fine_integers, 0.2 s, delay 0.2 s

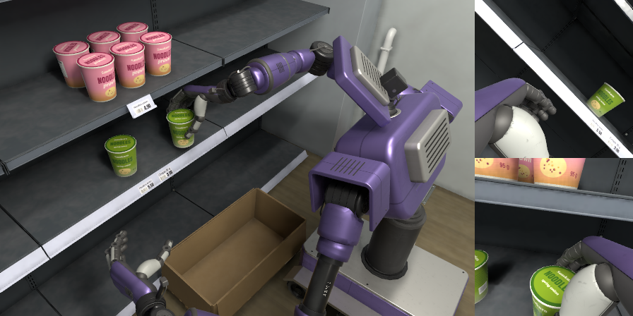R 878 385 831, 25 46 -85, 96 -22 16, 100, tips 26 21 218, 37 149 219, 7 145 219, -22 143 213, -48 156 191. L 658 793 635, 50 -86 -12, -86 -50 -1, 140, tips 26 1 217, 37 -165 220, 7 -165 219, -22 -166 213, -48 -165 188. Camera -129 1288 1735, 48 -61 -63, -78 -63 3
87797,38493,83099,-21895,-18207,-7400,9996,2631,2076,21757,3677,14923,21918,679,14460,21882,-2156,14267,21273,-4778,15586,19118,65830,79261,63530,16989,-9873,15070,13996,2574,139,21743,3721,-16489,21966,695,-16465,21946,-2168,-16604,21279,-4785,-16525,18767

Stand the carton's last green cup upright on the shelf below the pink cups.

92081,38385,82355,-21951,-18117,-7828,8537,2698,2963,21699,3671,14597,21934,690,14123,21831,-2161,14324,21268,-4810,15746,19113,65812,79259,63542,16968,-9886,15066,14004,2580,128,21746,3717,-16484,21965,698,-16482,21947,-2166,-16623,21277,-4838,-16766,18662
